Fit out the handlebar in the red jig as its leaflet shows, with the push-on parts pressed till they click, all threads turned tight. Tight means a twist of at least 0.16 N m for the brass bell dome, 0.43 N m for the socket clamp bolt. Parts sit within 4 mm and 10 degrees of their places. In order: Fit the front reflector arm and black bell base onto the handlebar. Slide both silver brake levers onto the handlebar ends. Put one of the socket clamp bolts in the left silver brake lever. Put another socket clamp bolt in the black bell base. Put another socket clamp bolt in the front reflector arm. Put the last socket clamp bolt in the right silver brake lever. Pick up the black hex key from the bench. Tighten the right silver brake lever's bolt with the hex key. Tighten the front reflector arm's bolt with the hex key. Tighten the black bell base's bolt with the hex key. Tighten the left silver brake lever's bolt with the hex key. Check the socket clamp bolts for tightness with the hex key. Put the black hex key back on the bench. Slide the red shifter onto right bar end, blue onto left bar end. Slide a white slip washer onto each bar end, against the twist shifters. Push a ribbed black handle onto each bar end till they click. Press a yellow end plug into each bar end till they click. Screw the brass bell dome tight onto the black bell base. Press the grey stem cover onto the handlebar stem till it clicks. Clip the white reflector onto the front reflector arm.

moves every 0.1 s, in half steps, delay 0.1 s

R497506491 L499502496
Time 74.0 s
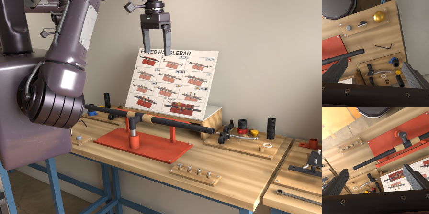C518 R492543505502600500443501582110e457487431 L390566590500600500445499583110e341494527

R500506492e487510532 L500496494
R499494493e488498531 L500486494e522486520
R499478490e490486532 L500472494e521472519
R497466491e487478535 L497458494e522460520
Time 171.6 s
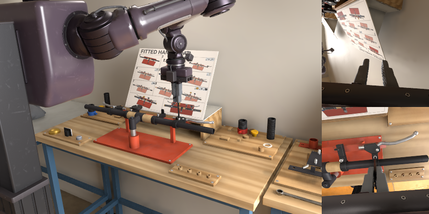C518 R508591520500600500576500435004e529499449 L411577607599508507493500600025e302523545

R497504500501610501500e493494532
R499504501500610500500
R499502501500610500500
R501502501500612500500e494502534
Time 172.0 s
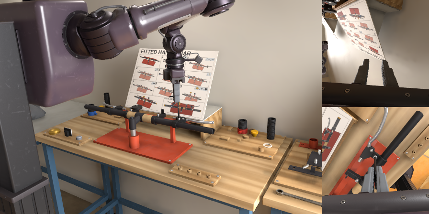C518 R508591521500600500503500400004e529500450 L411577607599508507493500600025e302523545

R503502500500612500500e491494534
R503502500500610500500
R504502499500608500500e495506530
R504502499500610500500e493494530
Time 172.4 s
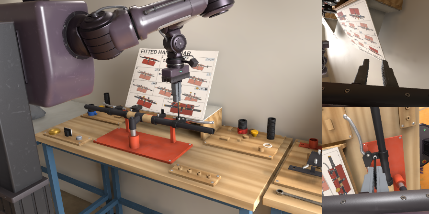C518 R508592522500600500427500432004e529500451 L411577607599508507493500600025e302523545

R506502497500610500500
R504502496500610500500e498510527
R506502494500610500500e495500527
R504502493500608500500e493496530
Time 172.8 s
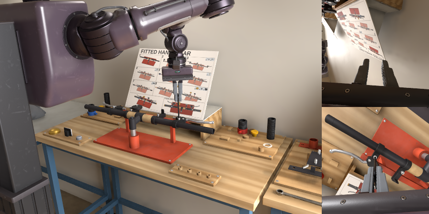C518 R510592523500600500400500508004e529500451 L411577607599508507493500600025e302523545

R504500493500600500500e495504527
R503492494500556500500
R500482497500500500500
R497478500501444499500
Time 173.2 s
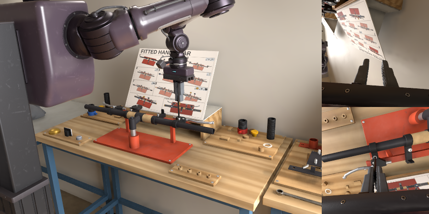C518 R511591522500600499426500567004e529500450 L411577607599508507493500600025e302523545

R493484498500404500500e488482531
R494492497500390500500e487480532
R494498497500388500500e488484534
R493502493500386500500
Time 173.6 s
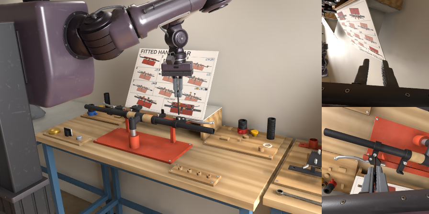C518 R510587523500600500400500502004e527495451 L411577607599508507493500600025e302523545

R494504491500386500500
R494502491500386500500
R494502491500386500500
R496502490500386500500
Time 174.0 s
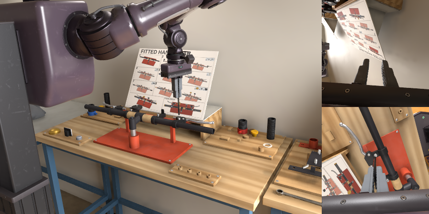C518 R509587522500600500434500425004e526493451 L411577607599508507493500600025e302523545

R497502489500386500500e488484528
R499502487500386500500e487482527
R500502489500386500500e494496525
R502502490500386500500e498508524
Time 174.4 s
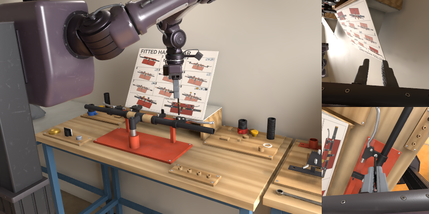C518 R508588521500600500515500401004e525490450 L411577607599508507493500600025e302523545

R503502489500386500500e495502524
R504502490500386500500e500508523
R503500492500386500500
R504502493500386500500
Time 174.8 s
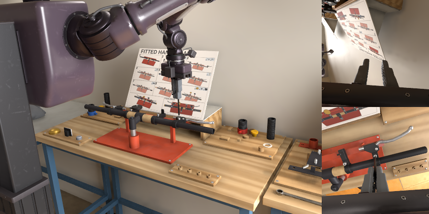C518 R509588520500600500585500447004e525491449 L411577607599508507493500600025e302523545

R506502494500384500500e498506527
R506502494500384500500
R506502494500386500500e498508530
R506502497500386500500e498508533
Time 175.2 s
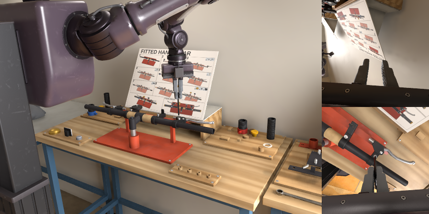C518 R510588520500600500595500532004e526491448 L411577607599508507493500600025e302523545

R504502499499386501500
R503502500500386500500
R501500501500394500500
R500500497500434500500
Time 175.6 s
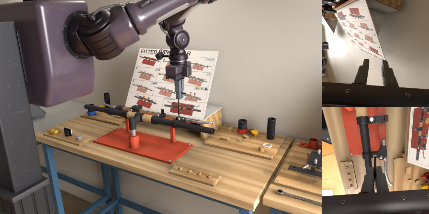C518 R511588520500600500537500593004e525490449 L411577607599508507493500600025e302523545

R500500494500476500500
R500502494
hold
hold
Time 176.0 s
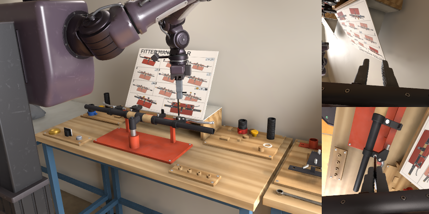C518 R511588521500600500518500598004e525489449 L411577607599508507493500600025e302523545

R500508494
R500514494
R500516494e502522534
R500516494e504524533
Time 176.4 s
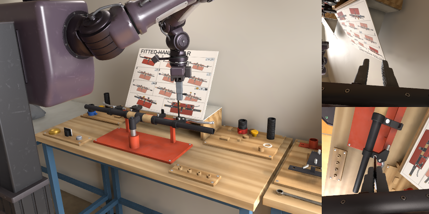C518 R511590521500600500518500598004e525491450 L411577607599508507493500600025e302523545

R500512494e500516534
hold
hold
R499502493500550500500
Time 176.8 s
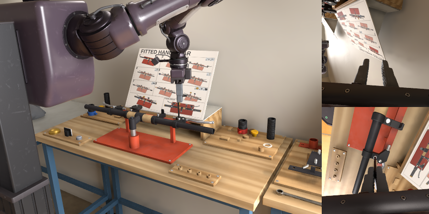C518 R511592521500600500518500598004e526492450 L411577607599508507493500600025e302523545

R499502490500598500500
R497502489501614501500
R496502490500616500500e503518523
R494502491500616500500e500514528
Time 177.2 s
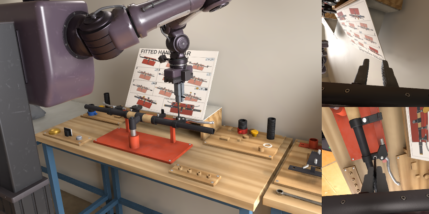C518 R511592520500600500577500564004e528496448 L411577607599508507493500600025e302523545

R493502493500616500500e500516531
R493502496500616500500e501518530
R493502496500616500500e501518530
R493504498500616500500e501516530
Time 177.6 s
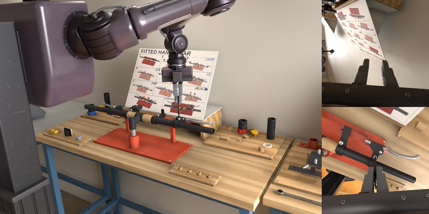C518 R509592519500600500598500481004e528499448 L411577607599508507493500600025e302523545

R493504498500616500500e495498532
R494502500500616500500
R496502501500616500500e497508534
R496502501501616501500e494502534
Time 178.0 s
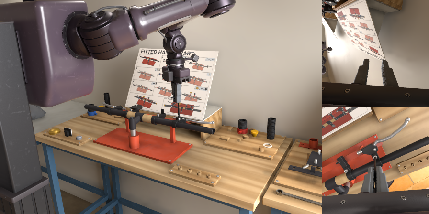C518 R508592520500600500537499407004e529500450 L411577607599508507493500600025e302523545

R499502501501616501500e493494532
R499502501500616500500
R501502501500616500500e495506532
R501502501500616500500e493498532
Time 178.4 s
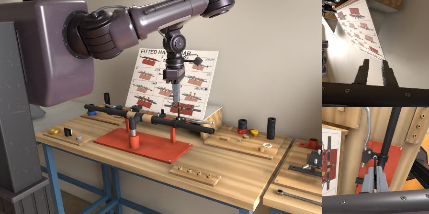C518 R508592522500600500452500412004e528500451 L411577607599508507493500600025e302523545

R503502500501616501500
R504502499501616501500e498512527
R506502497500616500500e494498531
R506502497500616500500e494496528
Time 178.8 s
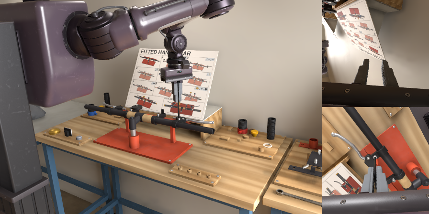C518 R509592522500600500404500471004e529501451 L411577607599508507493500600025e302523545

R506502494500616500500
R506502494500616500500e500516525
R504502493500608500500e500512523
R503492494500560500500e494500528
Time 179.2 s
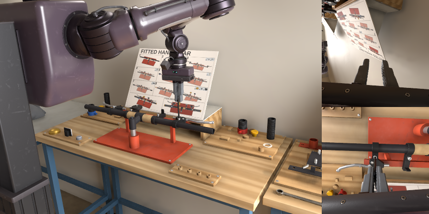C518 R510592522500600500416500555004e529501451 L411577607599508507493500600025e302523545

R501482499500502500500e490482530
R497478500500446500500e485470531
R494484497500404500500e484474535
R493492496500388500500e487482532
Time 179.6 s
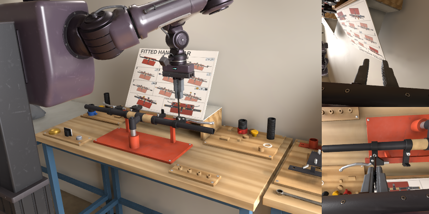C518 R510588523500600500410500544004e528498450 L411577607599508507493500600025e302523545

R493500496500386500500e488486534
R494502494500386500500e490488532
R496502493500388500500e493496530
R494502491500386500500e493496530
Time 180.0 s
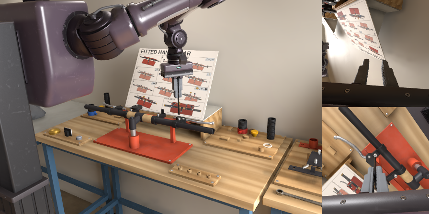C518 R509588523500600500413500451004e526493451 L411577607599508507493500600025e302523545

R494502489500386500500e490490530
R496502490500386500500e488486528
R496502490500386500500e488486528
R499502487500386500500e498504524
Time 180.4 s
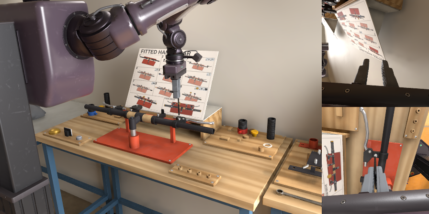C518 R508588521500600500482500402004e525490451 L411577607599508507493500600025e302523545

R500502489500386500500
R503502489500386500500
R504500490500386500500e498506521
R503502492500386500500
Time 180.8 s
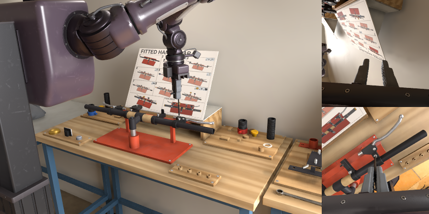C518 R509588520500600500555500417004e525490450 L411577607599508507493500600025e302523545

R503504492500386500500
R504502493500384500500e498506527
R504500493500386500500
R506502494499386501500e500510528
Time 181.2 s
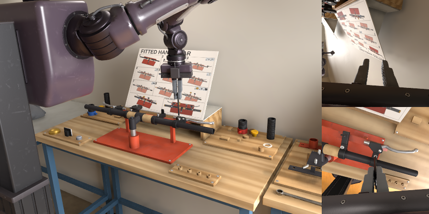C518 R510588519500600500600500499004e526491448 L411577607599508507493500600025e302523545

R507502496500384500500e498508530
R506502497500386500500
R504500499500386500500
R503502500500386500500e495504535
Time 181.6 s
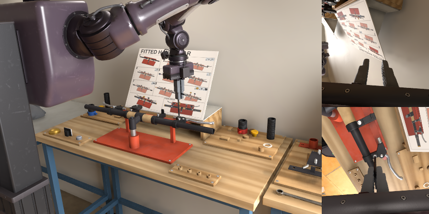C518 R511588520500600500565500576004e525490449 L411577607599508507493500600025e302523545

R501502499500394500500e500514534
R500502497500434500500
R500502497500476500500
R500500494
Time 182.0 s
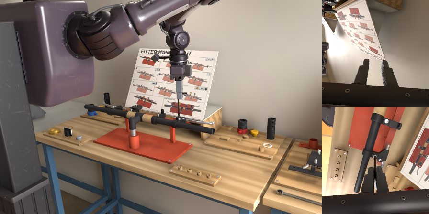C518 R511589521500600500518500598004e526491449 L411577607599508507493500600025e302523545

hold
R500502494
R500508494
R500512494
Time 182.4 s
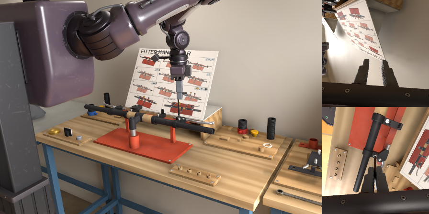C518 R511589521500600500518500598004e526491449 L411577607599508507493500600025e302523545

R500516494
R500516494
R500510494
hold
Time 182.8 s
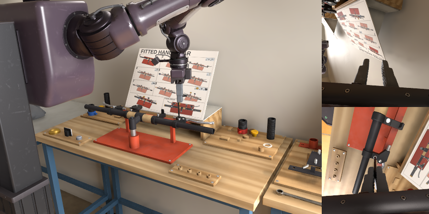C518 R511592521500600500518500598004e526493450 L411577607599508507493500600025e302523545

hold
R499502493500550500500
R497502491500598500500
R496502490500614500500
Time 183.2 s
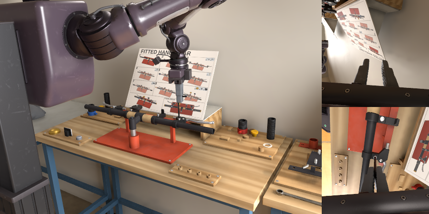C518 R511592520500600500552500585004e527495449 L411577607599508507493500600025e302523545

R496502490500616500500
R494502491500616500500e501516527
R493502493500616500500e500512528
R492502494500616500500e501514527
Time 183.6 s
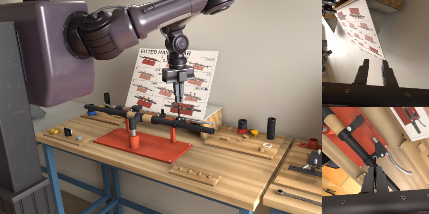C518 R510592519500600500599500514004e528498448 L411577607599508507493500600025e302523545

R493502496501616501500e500516528
R493502498501616501500e498510530
R493502498500616500500e494500537
R494502500500616500500
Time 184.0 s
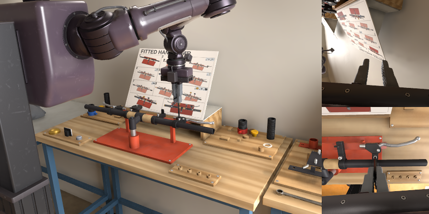C518 R509592520500600500574500432004e529500449 L411577607599508507493500600025e302523545

R496502501500616500500e497510534
R496502501501616501500e492498535
R499502501501616501500e493494532
R499502501501616501500
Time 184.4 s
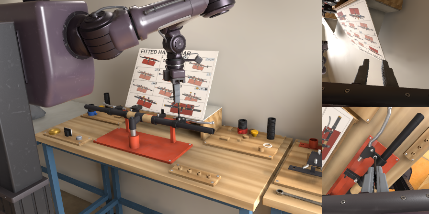C518 R508592521500600500494500400004e528499450 L411577607599508507493500600025e302523545

R501502501500616500500e495508535
R501502501500616500500e492496535
R503502500500618500500
R504502499500616500500e497508528
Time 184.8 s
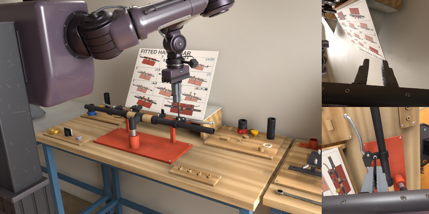C518 R509592522500600500419500441004e528500451 L411577607599508507493500600025e302523545

R506502497501616501500e493498530
R506502497501616501500
R506502494500616500500e498512527
R504502493500618500500e500514523
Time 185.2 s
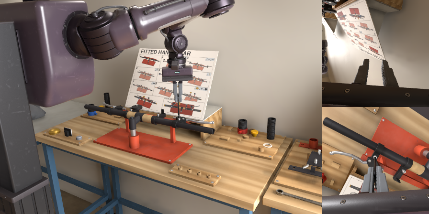C518 R510592522500600500403500525004e529501451 L411577607599508507493500600025e302523545

R504500493500608500500e497506525
R503492494500558500500e493492527
R501482499500502500500e488480531
R497478500500446500500e488478531
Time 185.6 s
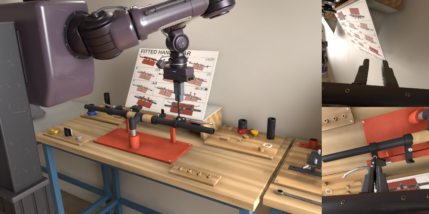C518 R511590522500600500424500565004e528499450 L411577607599508507493500600025e302523545

R496484499500404500500e487480532
R493494496500388500500e488484531
R493498496500388500500e488486534
R494500494500386500500e488486534
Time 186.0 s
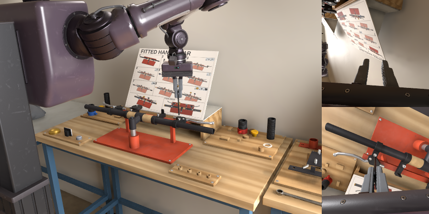C518 R510588523500600500400500502004e527496450 L411577607599508507493500600025e302523545

R494502491500386500500e491496531
R494502491500386500500e493498530
R496502490500386500500e491492531
R496502490500386500500e490488530
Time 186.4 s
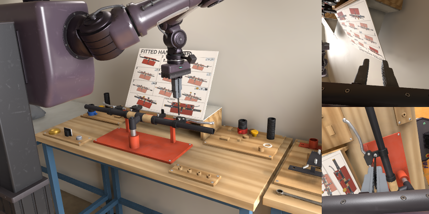C518 R509588522500600500434500425004e526493451 L411577607599508507493500600025e302523545

R497502489500386500500e488486528
R499502487500386500500e494500525
R500502489500386500500e498508524
R500504489500386500500e495500527
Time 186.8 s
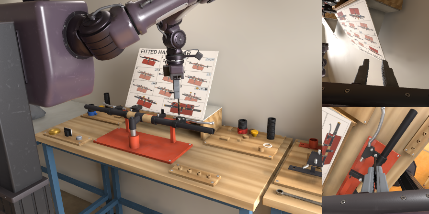C518 R508588521500600500515500401004e525490450 L411577607599508507493500600025e302523545

R503502489500386500500e498506524
R504500490500386500500e498508524
R504502490500386500500e497504525
R504502493500384500500e500508525
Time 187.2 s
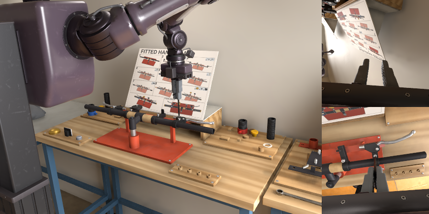C518 R509588519500600500590500457004e525491449 L411577607599508507493500600025e302523545

R506502494500386500500e497504528
R506502494500386500500e495502530
R506500497500386500500e498506530
R506502497499386501500
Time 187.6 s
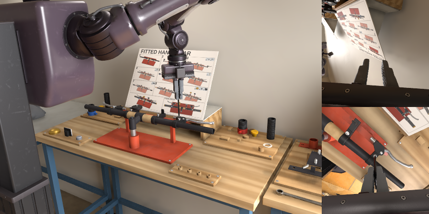C518 R510588519500600500595500532004e526491448 L411577607599508507493500600025e302523545

R504502499500386500500
R503502500500384500500e497504534
R501502499500392500500e500514534
R500502497500434500500
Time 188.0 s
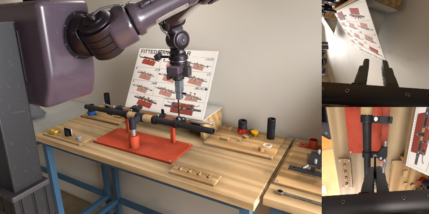C518 R511589520500600500528500596004e526492449 L411577607599508507493500600025e302523545

R501500496500478500500
R500500494
hold
R499502496500500500500
R500508494
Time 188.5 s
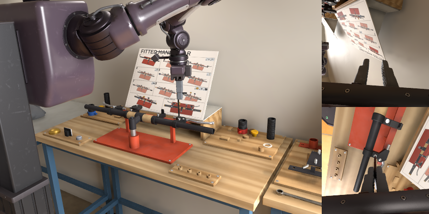C518 R511589521500600500519500598004e526492449 L411577607599508507493500600025e302523545

R500514494
R500516494
R499516496
R499510496
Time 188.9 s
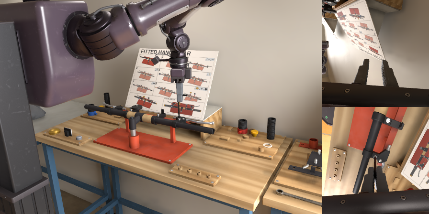C518 R511591520500600500519500598004e526493449 L411577607599508507493500600025e302523545

R500504494
hold
hold
R499502493500548500500
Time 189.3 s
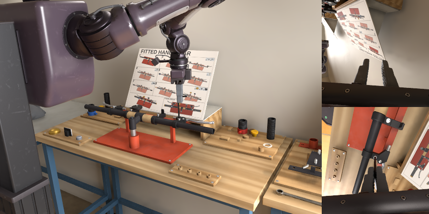C518 R511592520500600500519500598004e526493450 L411577607599508507493500600025e302523545

R499502490500598500500
R496502490500614500500
R496502490500616500500
R494502491500616500500e501516527
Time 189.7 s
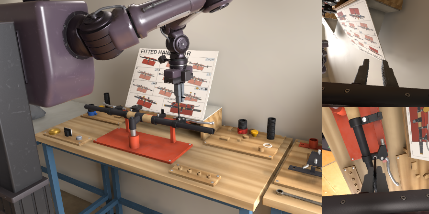C518 R511592519500600500584500555004e528498448 L411577607599508507493500600025e302523545

R493502493501616501500e500512525
R492502494500616500500e501514527
R492502497500616500500e501516530
R493504498500616500500e497508534
